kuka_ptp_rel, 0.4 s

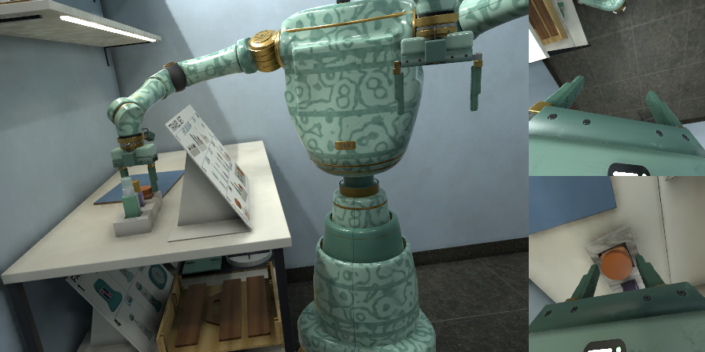R joints 64 78 -71 89 -123 90 146, 428 -515 64, -1 0 -100, -33 95 0, 65. L joints 113 51 -97 107 137 -112 92, 468 245 256, 0 0 -100, 0 100 0, 110. Torso joints 315. Base. Camera 1255 268 369, -87 -42 -28, -40 91 -11

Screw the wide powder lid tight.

R: PTP_REL {A1 0.86, A2 0.54, A3 0.31, A4 0.70, A5 -0.42, A6 1.52, A7 -0.69}
